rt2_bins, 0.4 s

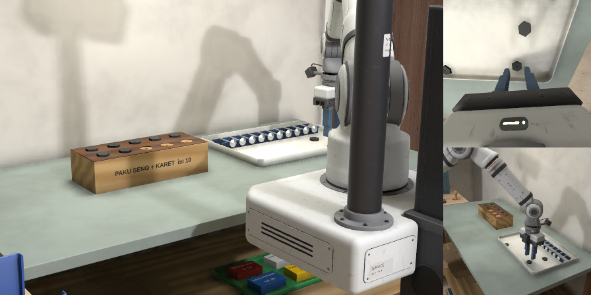R 538 -381 48, 0 0 -100, 12 -99 0, 31. Base. Camera -813 948 506, 78 -56 -26, -58 -81 0

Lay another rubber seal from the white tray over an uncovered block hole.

0 128 129 111 128 128 128 183 128 128 128
